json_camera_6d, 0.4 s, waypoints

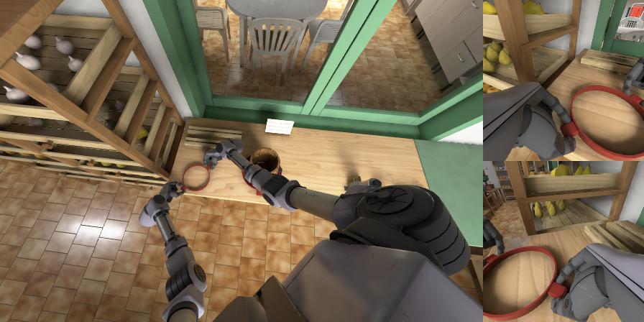R -181 30 919, -28 77 57, -78 -53 33, 11, tips 15 28 125, 22 64 126, 5 44 75, -11 40 67, -27 37 60. L -319 149 871, 52 7 85, 57 72 -41, 11, tips 15 -28 125, 22 -64 126, 5 -44 75, -11 -40 67, -27 -37 59. Base. Head -41 68. Camera 877, 0 -37 -93
{"right": {"position": [-0.181, 0.030, 0.919], "rotation": [-0.556, 0.353, -0.753, -0.782, -0.529, 0.329], "gripper": 0.011, "thumb": [0.015, 0.028, 0.125], "index": [0.022, 0.064, 0.126], "middle": [0.005, 0.044, 0.075], "ring": [-0.011, 0.040, 0.067], "little": [-0.027, 0.037, 0.060]}, "left": {"position": [-0.319, 0.149, 0.871], "rotation": [0.637, -0.694, -0.336, 0.565, 0.717, -0.408], "gripper": 0.011, "thumb": [0.015, -0.028, 0.125], "index": [0.022, -0.064, 0.126], "middle": [0.005, -0.044, 0.075], "ring": [-0.011, -0.040, 0.067], "little": [-0.027, -0.037, 0.059]}, "base": [0.000, 0.000, 0.000], "head": [-0.724, 1.187]}

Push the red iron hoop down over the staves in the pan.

{"right": {"position": [-0.181, 0.030, 0.919], "rotation": [-0.556, 0.353, -0.753, -0.782, -0.528, 0.330], "gripper": 0.000, "thumb": [0.020, 0.070, 0.104], "index": [0.019, 0.026, 0.104], "middle": [0.005, 0.044, 0.072], "ring": [-0.011, 0.040, 0.064], "little": [-0.027, 0.037, 0.057]}, "left": {"position": [-0.319, 0.149, 0.871], "rotation": [0.637, -0.694, -0.336, 0.565, 0.717, -0.408], "gripper": 0.000, "thumb": [0.020, -0.069, 0.103], "index": [0.019, -0.025, 0.102], "middle": [0.005, -0.044, 0.072], "ring": [-0.011, -0.040, 0.064], "little": [-0.027, -0.037, 0.056]}, "base": [0.000, 0.000, 0.000], "head": [-0.724, 1.187]}
